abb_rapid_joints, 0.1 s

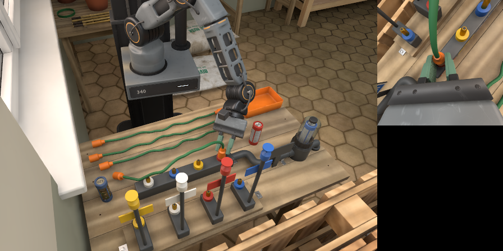R joints -34 42 104 -82 47 136, 558 167 76, 64 -45 -62, -57 -82 0, 22. Torso joints 463. Base. Camera 1049 -69 752, -66 17 -73, 23 97 1
MoveAbsJ [-33.7,42.3,104.3,-82.0,47.4,135.8], vmax, fine, tool0;
g_MoveTo 21.7;
Set_torso [463.0];
Set_base [0.0,0.0,0.0];

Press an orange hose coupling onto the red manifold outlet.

MoveAbsJ [-33.6,42.0,104.4,-81.8,47.2,135.2], vmax, fine, tool0;
g_MoveTo 0.1;
Set_torso [464.0];
Set_base [-0.1,0.0,0.0];
